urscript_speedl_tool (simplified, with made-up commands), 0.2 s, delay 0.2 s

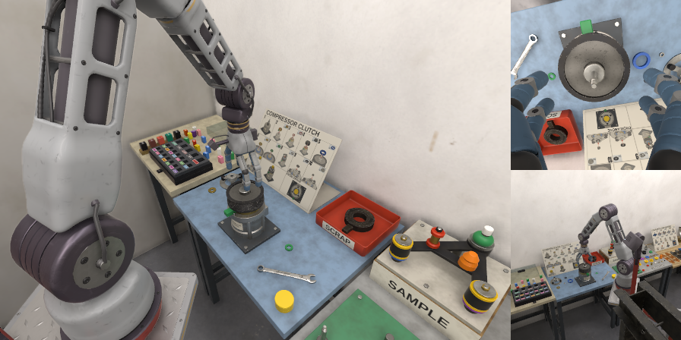R -65 475 680, 0 100 1, -47 -1 88, 107, tips 18 -61 147, 18 62 147, -18 62 147, -18 -62 147. Base. Camera 709, -3 56 83, 100 6 0

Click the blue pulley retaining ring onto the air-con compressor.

speedl(in_tool([0.004, 0.199, -0.003, 0.00, 0.02, 1.01]), a=5)
rq_move(91)
set_thumb([0.000, 0.023, 0.000])
set_index([0.000, -0.032, 0.000])
set_middle([0.000, -0.036, 0.000])
set_ring([0.000, 0.036, 0.000])
set_base([0.000, 0.000, 0.00])
